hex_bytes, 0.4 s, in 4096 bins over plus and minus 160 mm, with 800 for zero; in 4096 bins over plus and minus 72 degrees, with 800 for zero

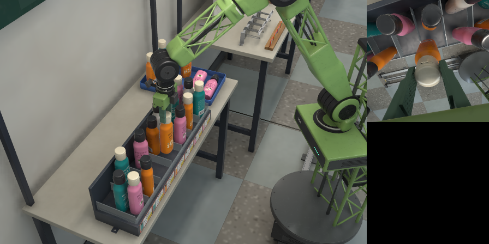R -66 1073 1217, -1 100 0, 41 0 91, 39. Base. Camera 1374, 0 67 74, 100 0 0

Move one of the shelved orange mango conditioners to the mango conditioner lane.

7F28EBA9B800800800B52800800800
